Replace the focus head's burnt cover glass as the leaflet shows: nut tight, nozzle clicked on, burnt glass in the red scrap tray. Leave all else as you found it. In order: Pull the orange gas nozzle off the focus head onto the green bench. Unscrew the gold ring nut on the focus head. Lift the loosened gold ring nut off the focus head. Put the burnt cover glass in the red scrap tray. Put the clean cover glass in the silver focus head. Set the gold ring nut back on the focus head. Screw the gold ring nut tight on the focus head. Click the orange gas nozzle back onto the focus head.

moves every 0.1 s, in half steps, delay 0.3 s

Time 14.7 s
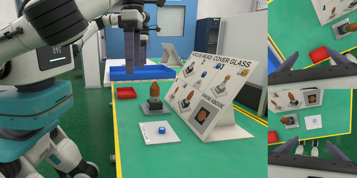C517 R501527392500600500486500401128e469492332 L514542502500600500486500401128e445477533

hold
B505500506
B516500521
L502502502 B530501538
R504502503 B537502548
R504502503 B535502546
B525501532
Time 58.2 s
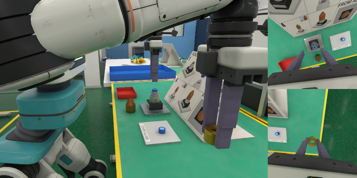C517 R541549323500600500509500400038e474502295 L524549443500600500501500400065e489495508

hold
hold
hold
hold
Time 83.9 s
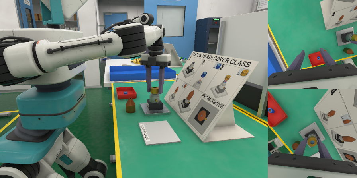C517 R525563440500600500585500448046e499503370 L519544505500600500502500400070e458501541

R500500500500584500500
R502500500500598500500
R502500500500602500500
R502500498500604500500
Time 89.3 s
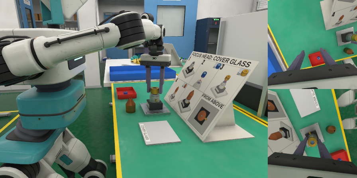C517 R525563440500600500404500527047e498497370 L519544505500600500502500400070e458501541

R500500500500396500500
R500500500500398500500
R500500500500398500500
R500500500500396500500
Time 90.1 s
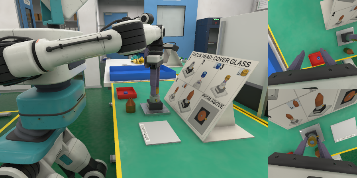C517 R525563440500600500476500403047e499501370 L519544505500600500502500400070e458501541

R500500500500400498500
R500500500500410498500
R500500500498426500478
R500502500498454500500
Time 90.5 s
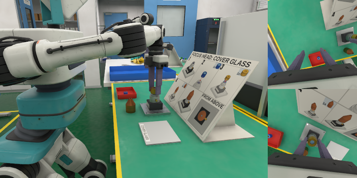C517 R525563440500600500552500414047e499502370 L519544505500600500502500400070e458501541

R500502500500480500500
R500500500500494500500
R500500500500504500500
R500500500500530500500
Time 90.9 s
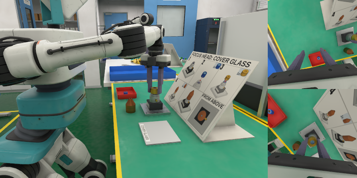C517 R525563440500600500585499447039e499503370 L519544505500600500502500400070e458501541

R500500500500560500500
R500500500500584500500e498488500
R500500500500598500500
R500500498500602500500
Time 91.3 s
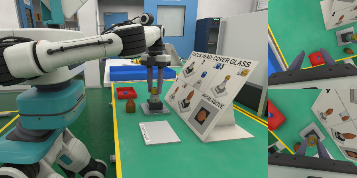C517 R525563440500600500576499435039e499503370 L519544505500600500502500400070e458501541

R500500498500604500500
R500500498500604500500
R500500498500604500500
R500500498500604500500
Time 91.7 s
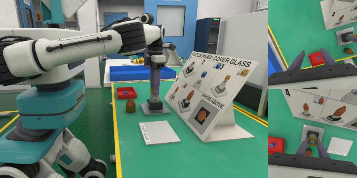C517 R525563440500600499512499401038e499501370 L519544505500600500502500400070e458501541

R500500498500604500500
R500500498500604500500
R500500498500604500500
R500500498500604500500
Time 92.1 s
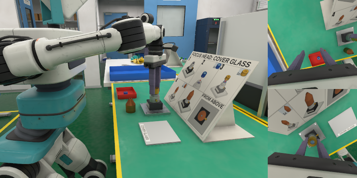C517 R525563440500600499437499422038e499500370 L519544505500600500502500400070e458501541

R500500498500604500500
R500500498500604500500
R500500498500602500500
R500500498500602500500e496484499
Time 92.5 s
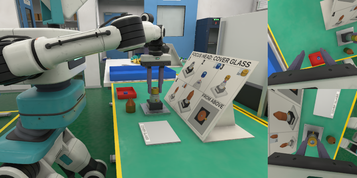C517 R525563440500600500400500490038e498498370 L519544505500600500502500400070e458501541

R500500498500604500500
R500500498500604500500
R500500498500604500500
R500500498500604500500
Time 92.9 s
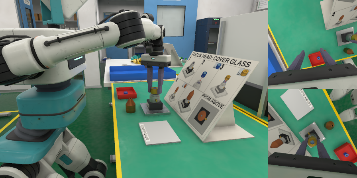C517 R525563440500600500423500564038e498496370 L519544505500600500502500400070e458501541

R500500498500604500500
R500500498500604500500
R500500500500604500500
R500500500500602500500
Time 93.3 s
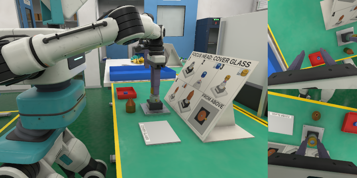C517 R525563440500600500492500600038e497493370 L519544505500600500502500400070e458501541

R500500500500602500500
R500500500500604500500
R500500500500602500500
R500500500500590500500e491480507
